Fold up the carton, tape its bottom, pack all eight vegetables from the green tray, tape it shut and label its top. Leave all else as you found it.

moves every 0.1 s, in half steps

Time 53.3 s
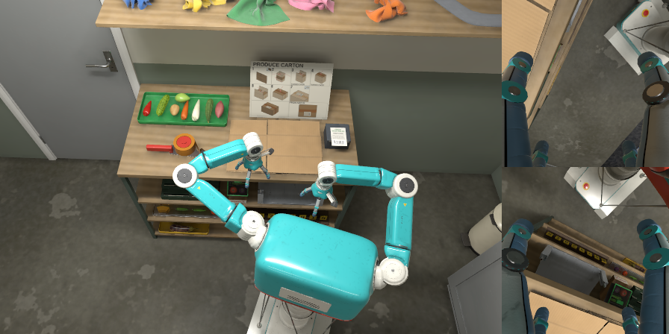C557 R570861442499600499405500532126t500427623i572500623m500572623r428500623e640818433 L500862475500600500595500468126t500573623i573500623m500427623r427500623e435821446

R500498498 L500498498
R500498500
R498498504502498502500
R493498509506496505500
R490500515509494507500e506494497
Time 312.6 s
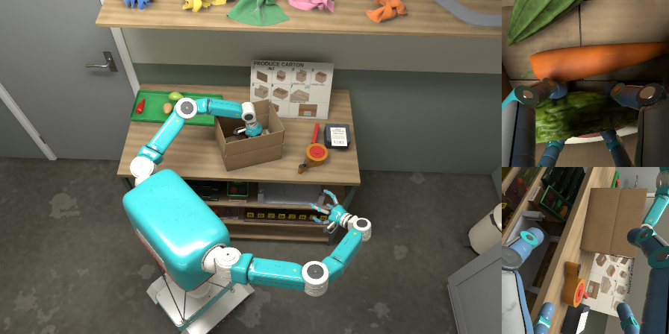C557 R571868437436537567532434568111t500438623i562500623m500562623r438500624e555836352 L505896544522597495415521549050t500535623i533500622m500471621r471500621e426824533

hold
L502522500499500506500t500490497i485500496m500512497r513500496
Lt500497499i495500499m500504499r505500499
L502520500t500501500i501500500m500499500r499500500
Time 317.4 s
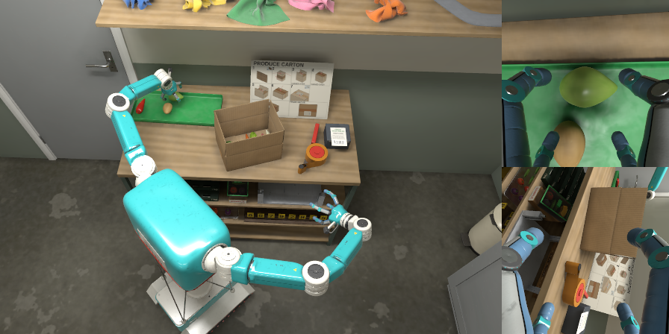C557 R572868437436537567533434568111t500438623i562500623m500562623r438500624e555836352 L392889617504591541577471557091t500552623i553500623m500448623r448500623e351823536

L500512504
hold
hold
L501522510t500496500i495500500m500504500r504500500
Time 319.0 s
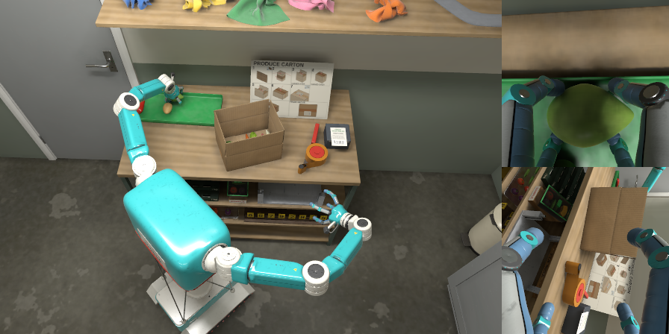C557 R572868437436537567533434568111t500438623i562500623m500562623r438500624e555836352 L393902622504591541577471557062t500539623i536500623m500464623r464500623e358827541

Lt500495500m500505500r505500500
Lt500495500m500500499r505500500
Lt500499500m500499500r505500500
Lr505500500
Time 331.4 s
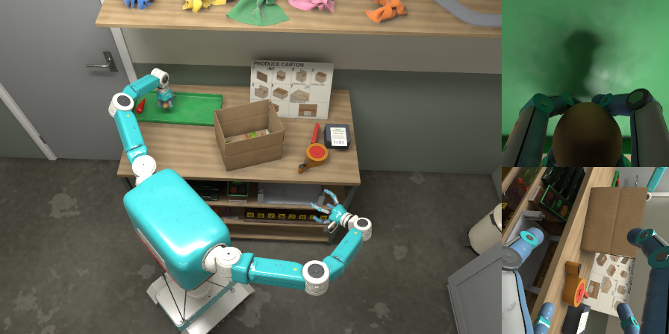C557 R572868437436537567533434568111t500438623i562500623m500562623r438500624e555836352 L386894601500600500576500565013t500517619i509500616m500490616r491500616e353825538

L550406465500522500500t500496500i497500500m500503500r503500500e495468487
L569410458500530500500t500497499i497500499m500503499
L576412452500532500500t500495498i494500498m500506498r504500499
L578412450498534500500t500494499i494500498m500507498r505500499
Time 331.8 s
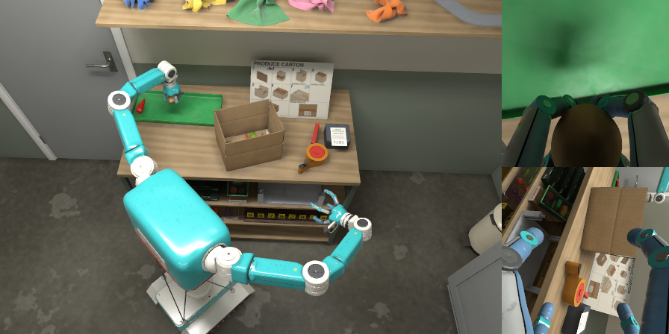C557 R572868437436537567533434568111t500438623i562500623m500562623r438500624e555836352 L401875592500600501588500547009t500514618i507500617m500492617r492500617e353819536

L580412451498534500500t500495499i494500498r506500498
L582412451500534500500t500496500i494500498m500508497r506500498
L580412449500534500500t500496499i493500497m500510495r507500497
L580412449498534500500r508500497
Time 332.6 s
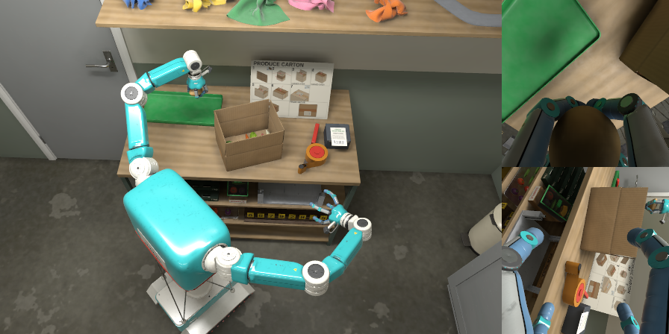C557 R572868437436537567533434568111t500438623i562500623m500562623r438500624e555836352 L437842569499600501600501497004t500510619i506500618m500493619r494500618e373806537

L602478437500534498500i490499494m500513493r509499494e573480498
L606490434498534498500t500495498i490499494r510499494e577482495
L606494434498534500500i489499494r510498494
L608494434500534500500i489498494m500514492r510498495
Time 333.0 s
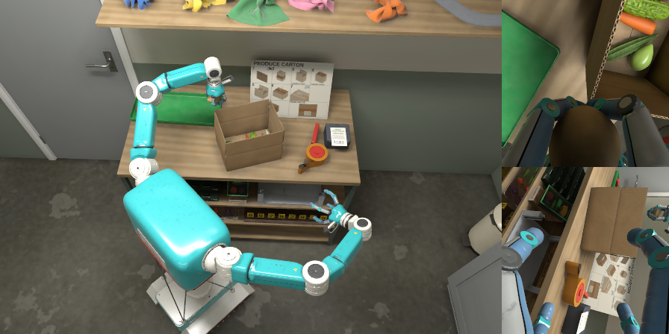C557 R572868437436537567533434568111t500438623i562500623m500562623r438500624e555836352 L461840555499600500596501472004t500510619i506500618m500493619r494500618e390802535

L606496434500534500500i489498494r510498495
L591510442500530498500i489498494r510498495
L574532452500524498500i489498493r510498494
L546566471500514498500i489498493r510497494
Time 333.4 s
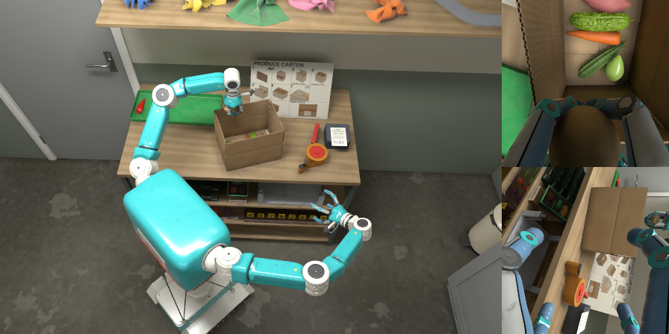C557 R572868437436537567533434568111t500438623i562500623m500562623r438500624e555836352 L479845544500600500588500453004t500510620i506500619m500493619r494500619e408803532

L519596488500506500500i489497493r510497494
L504612498i489497493r510497494e496536522
L500614500i489497493r510497494e498536520
L498612498i489497493r510497494
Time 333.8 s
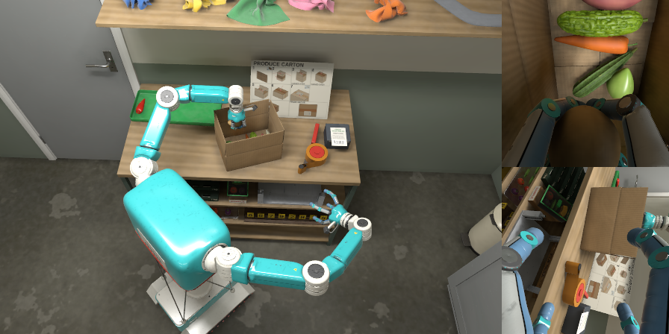C557 R572868437436537567533434568111t500438623i562500623m500562623r438500624e555836352 L481870543499600500587501452004t500510620i506500619m500493619r494500619e409811536

L498608500i489497493r510496494
L498596500i489497492m500514491r510496493
L498582498t500496498i489497492r510496493
L498564498i489496493r510496494
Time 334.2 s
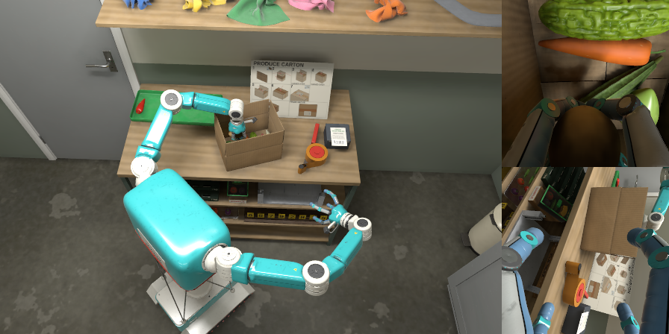C557 R572868437436537567533434568111t500438623i562500623m500562623r438500624e555836352 L481890543499600500587500451004t500510620i505500618m500493619r495500618e410820540

L498550500i489496493r510496494
L498528500i489496493r510496494
L498508500i489496493m500515491r510496494
Li489496493r510496494
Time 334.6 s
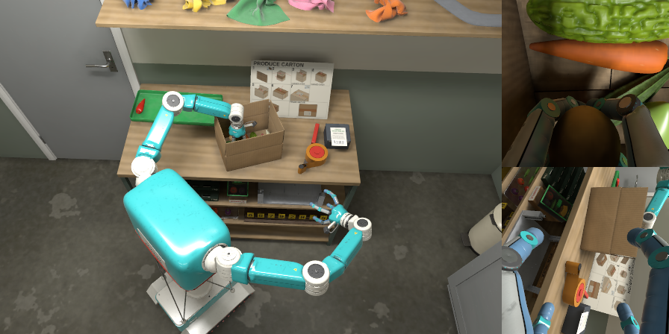C557 R572868437436537567533434568111t500438623i562500623m500562623r438500624e555836352 L481896543500600500587500451004t500510620i505500618m500493619r494500619e411823541

Li489496493r510496494
L500498500t500497499i490498494m500513492r508498495
L503502506t500499500i496498498m500506497r504498498
L509508513t500501500i501500500m500499500r499500500
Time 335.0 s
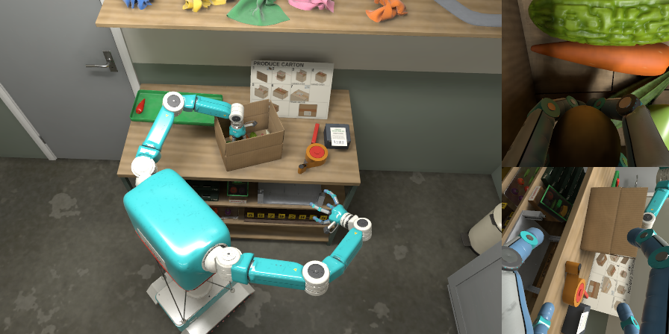C557 R572868437436537567533434568111t500438623i562500623m500562623r438500624e555836352 L481897544500600500587500452005t500511620i506500619m500492619r494500619e411824541

L510510517t500502500i502500500m500498500r498500500
L510508517t500503500i503500500m500497500r497500500
L505504511t500504500i503500500m500497500r496500500
Lt500512501i514500502m500486501r485500502
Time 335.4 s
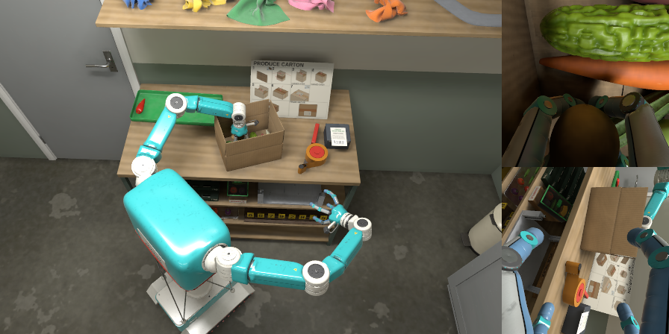C557 R572868437436537567533434568111t500438623i562500623m500562623r438500624e555836352 L483899547500600499587500451013t500515620i510500619m500489620r490500619e413827540

Lt500521503i524500504m500477503r476500504
Lt500526502i532500503m500472503r471500503
Lt500519502i529500502m500477502r473500502
Li518500500m500485501r477500500
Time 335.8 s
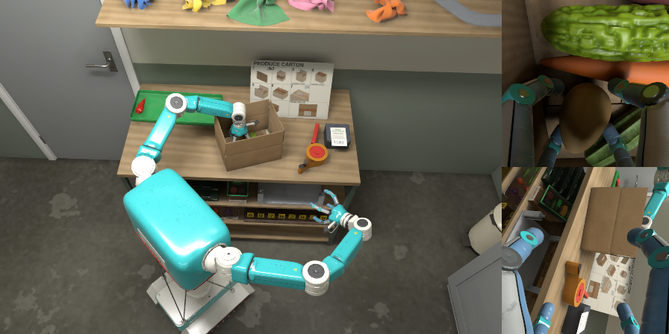C557 R572868437436537567533434568111t500438623i562500623m500562623r438500624e555836352 L483899547500600500587500451066t500540623i541500623m500461623r461500623e413827540

Li506500500m500493500
Lm500498500r495500500
Lt500501500i498500500
Lt500502500r505500501
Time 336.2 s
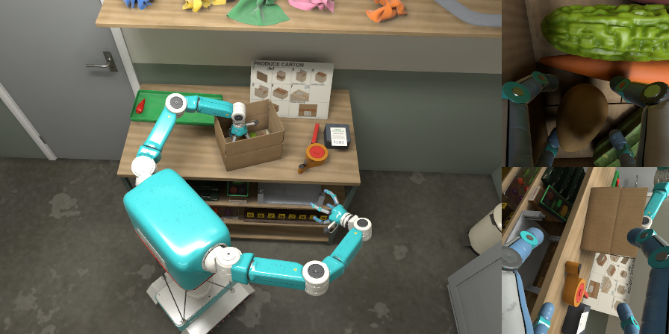C557 R572868437436537567533434568111t500438623i562500623m500562623r438500624e555836352 L483899547500600500587500451071t500542623i544500623m500457623r452500623e413826540

hold
Lr504500500
hold
hold
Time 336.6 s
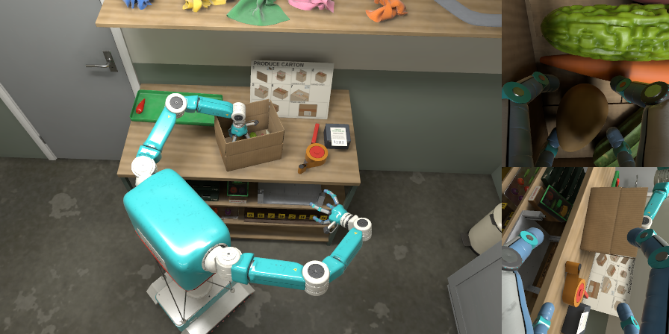C557 R572868437436537567533434568111t500438623i562500623m500562623r438500624e555836352 L483899547500600500587500451072t500542623i543500623m500457623r457500623e413826540

L500458500t500506499i504500500m500496500r497500500e497476494
L500418500t500507499
L498400498t500504500
L496404498t500500501
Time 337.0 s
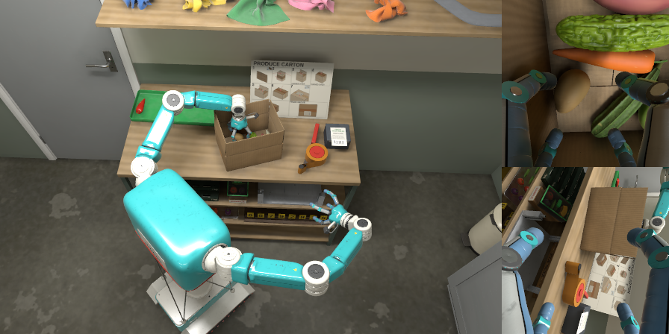C557 R572868437436537567533434568111t500438623i562500623m500562623r438500624e555836352 L483883547500600500587500452081t500548623i546500623m500454623r454500623e412820539

L498404498
L500404498t500499500
L498404498
L498404498
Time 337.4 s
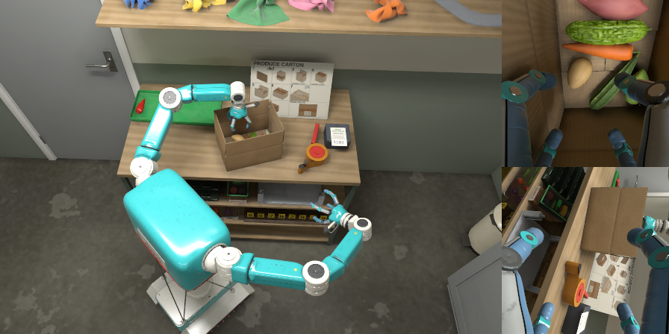C557 R572868437436537567533434568111t500438623i562500623m500562623r438500624e555836352 L483863547500600500588500452080t500547623i547500623m500453623r454500623e411812536

L498406498
L496406498e509462477
L490414503498494500500
L477428507496486498500
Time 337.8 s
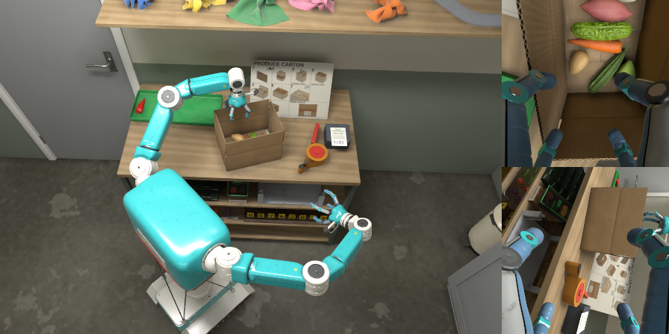C557 R572868437436537567533434568111t500438623i562500623m500562623r438500624e555836352 L482844548500600499589500454080t500547623i547500623m500453623r454500623e413805532

L456458517492466497500
L432484529486448498500
L417502537484438498500
L411508538484434498500
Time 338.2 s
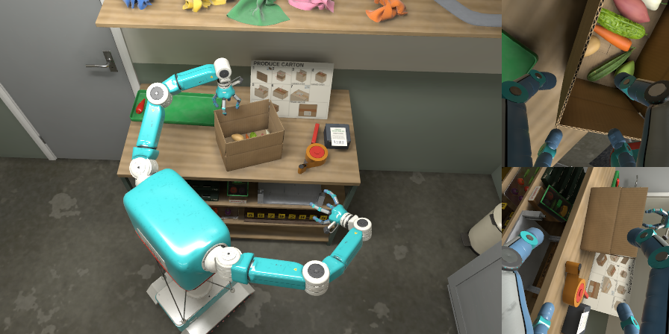C557 R572868437436537567533434568111t500438623i562500623m500562623r438500624e555836352 L467842554504599490600495492080t500547623i547500623m500453623r454500623e401804535

L411510536484432500500
L413512536484430502500e418508509
L416512535484430502500e425506504
L416508535485430504500
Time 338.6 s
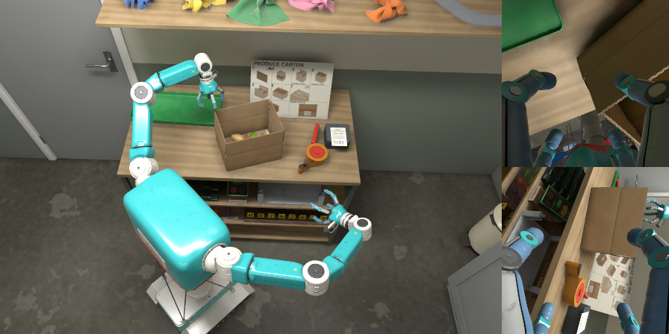C557 R572868437436537567533434568111t500438623i562500623m500562623r438500624e555836352 L449845562511598482590498544080t500547623i547500623m500453623r454500623e383806537

L416508535485430506500
L416510535485432506500
L418512533485432508500
L420510531485430510500
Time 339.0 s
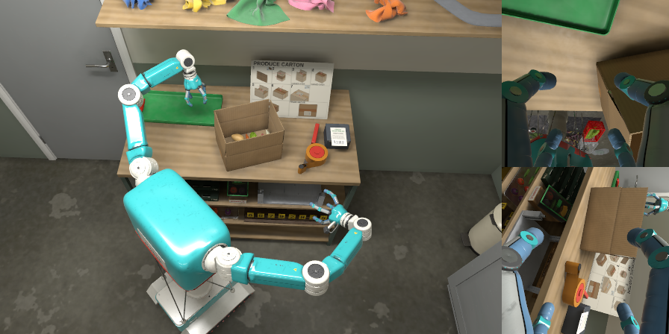C557 R572868437436537567533434568111t500438623i562500623m500562623r438500624e555836352 L432847570516596478556510582080t500547623i547500623m500453623r454500623e369809537

L420512533487430511500
L420514533489432511500
L422516531489432511500
L422518531488430513500
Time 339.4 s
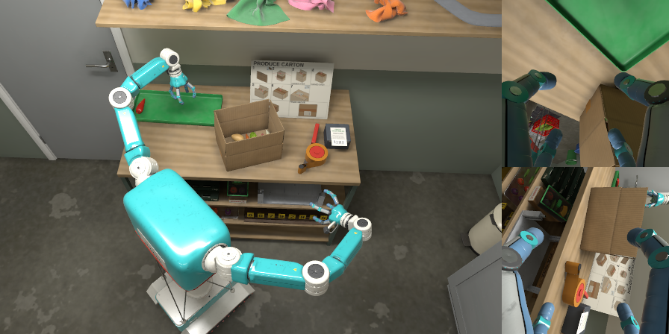C557 R572868437436537567533434568111t500438623i562500623m500562623r438500624e555837352 L415851577519596479506520598080t500547623i547500623m500453623r454500623e358813535

L424524530488430513500e463508488
L426530530488432513500e467510488
L428530528490432513500
L426532530490430515500
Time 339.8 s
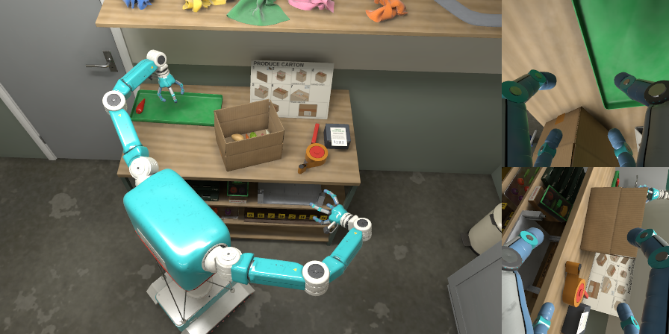C557 R572868437436537567533434568111t500438623i562500623m500562623r438500624e555836352 L399858584520596482455526585080t500547623i547500623m500453623r454500623e351816533

L428532530492430515500
L428532528492430515500
L428532528494430515500
L426532528494432515500
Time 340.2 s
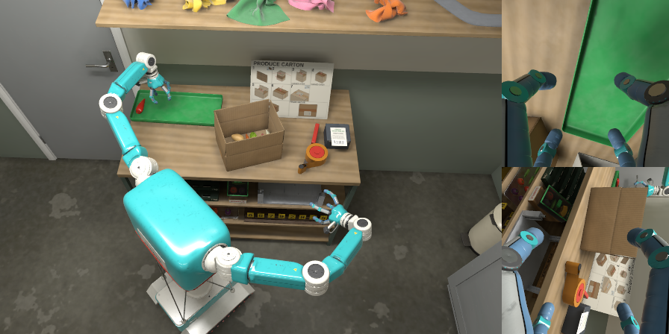C557 R572868437436537567533434568111t500438623i562500623m500562623r438500624e555836352 L384866591518598487416522549080t500547623i547500623m500453623r454500623e346819532

L426532528496432516500
L428532530498430516500
L428532530498430514500
L426532530500430514500
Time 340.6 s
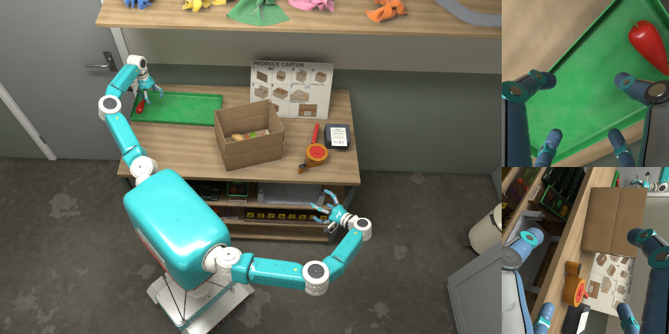C557 R572868437436537567533434568111t500438623i562500623m500562623r438500624e555836352 L368873597512599493401512499080t500547623i547500623m500453623r454500623e343821531

L426534530502430516500
L428534530502432516500
L428532530504432515500
L432530529504436515500
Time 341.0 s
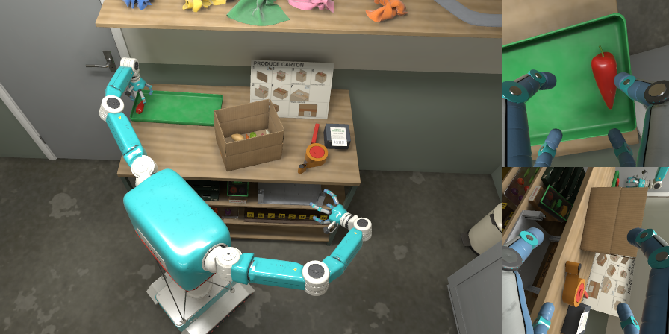C557 R572868437436537567533434568111t500438623i562500623m500562623r438500624e555836352 L352881604503600499413502450080t500547623i547500623m500453623r454500623e344823532

L456518517503460510500
L483504504502486504500
hold
hold
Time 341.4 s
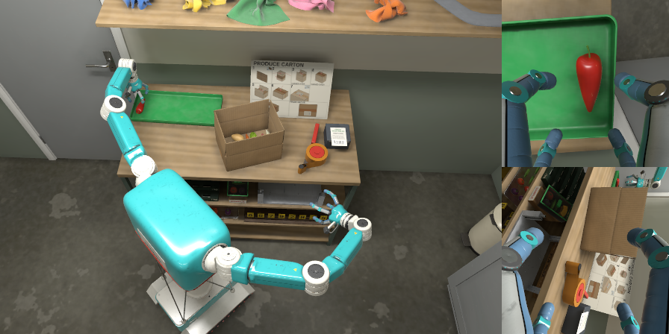C557 R572868437436537567533434568111t500438623i562500623m500562623r438500624e555836352 L348883606500600500420500440080t500547623i547500623m500453623r454500623e346824534

L493516495500498500500t500496500i496500500m500504500r504500500
L485534490500496500500t500495500i495500500m500505500r505500500
L485540490500496500500t500495500i495500500m500505500r505500500
L491540495t500498500i496500500
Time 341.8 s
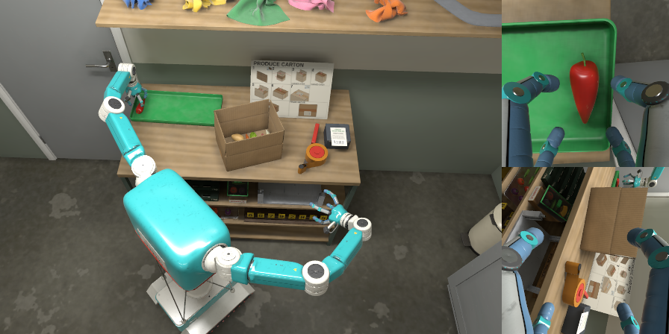C557 R572868437436537567533434568111t500438623i562500623m500562623r438500624e555836352 L346890604500600500422500438071t500542623i543500623m500458623r458500623e344825533

L496536500t500493499i489500499m500510499r510500499
L500532500t500497500i496500500m500504500r504500500
L500526500t500499500i501500500m500499500r499500500
L500522498t500502501i504500501m500496501
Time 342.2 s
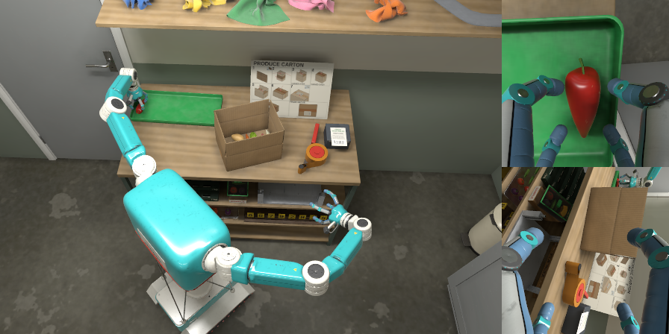C557 R572868437436537567533434568111t500438623i562500623m500562623r438500624e555836352 L346897604500600500422500438063t500539623i537500623m500462623r463500623e345827534

L502514498t500502500m500497500
L504510498
L506518499
L506526499
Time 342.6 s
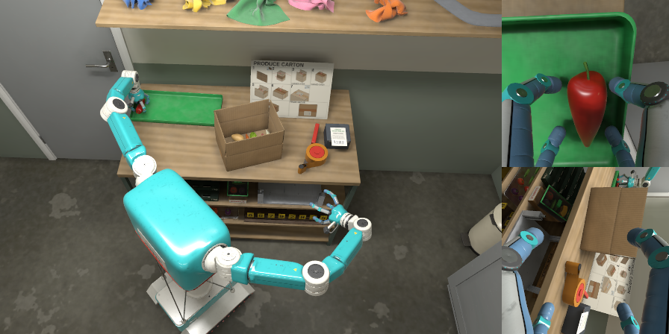C557 R572868437436537567533434568111t500438623i562500623m500562623r438500624e555836352 L347901604500600500422500438068t500541623i541500623m500459623r459500623e346827535

L504518498
L504504498
L502500498
hold
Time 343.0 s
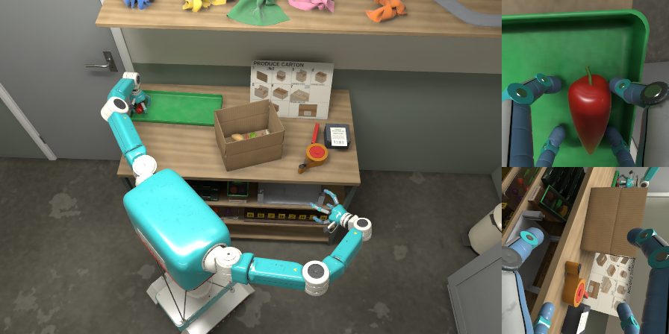C557 R572868437436537567533434568111t500438623i562500623m500562623r438500624e555836352 L348903604500600500422500438068t500541623i541500623m500459623r459500623e346828535

hold
hold
Lt500495500i495500500m500505500r505500500
hold
Li495500500m500505500r505500500
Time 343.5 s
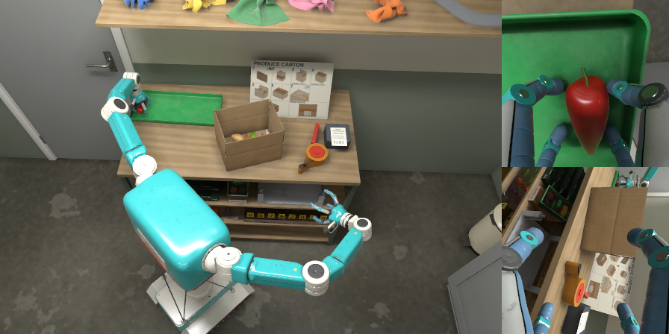C557 R572868437436537567533434568111t500438623i562500623m500562623r438500624e555836352 L348903604500600500422500438061t500537623i537500623m500463623r463500623e346828535

Lt500495500i495500500m500505500r505500500
Lt500495500i495500500m500505500r505500500
Lt500495500i495500500m500505500r505500500
Lt500495500i494500500m500505500r505500500
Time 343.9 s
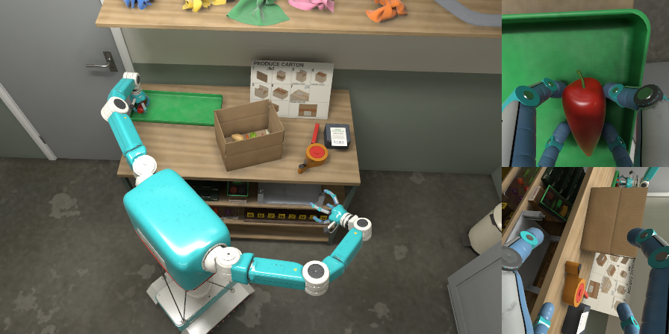C557 R572868437436537567533434568111t500438623i562500623m500562623r438500624e555836352 L348903604500600500422500438051t500533623i533500624m500468623r468500623e346828535

Lt500501500i500500499m500505500r505500500
Lm500505500r505500500
Li500500499m500505500r500500499
Lt500499500i498500500m500501500r501500500
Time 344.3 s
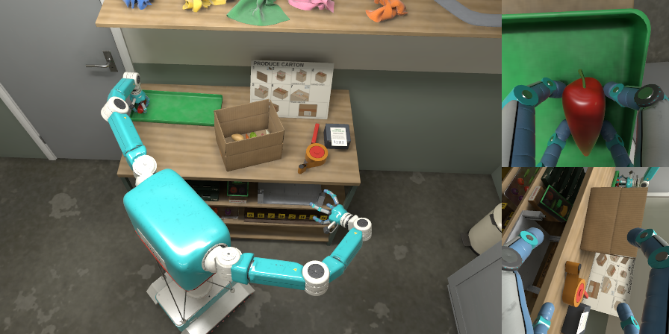C557 R572868437436537567533434568111t500438623i562500623m500562623r438500624e555836352 L348903604500600500422500438048t500534623i534500623m500472623r470500623e346828535

Lt500493498i490500498m500508497r509500497
Lt500487496i483500495m500515494r517500494
Lt500485495i479500492m500520491r522500491
Li481500493m500519492r520500492
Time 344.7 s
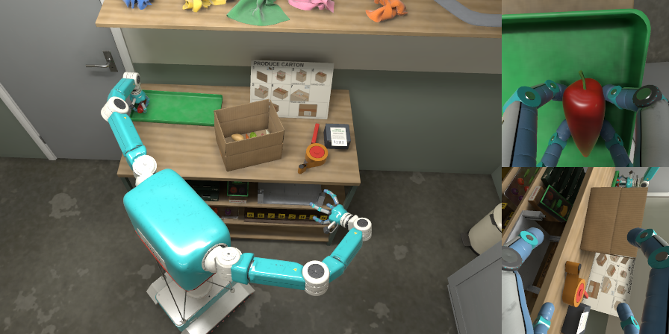C557 R572868437436537567533434568111t500438623i562500623m500562623r438500624e555836352 L348903604500600500422500438042t500530622i529500622m500475622r473500622e346828535

Li483500494
Lm500517493
hold
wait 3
L502476496502502500500
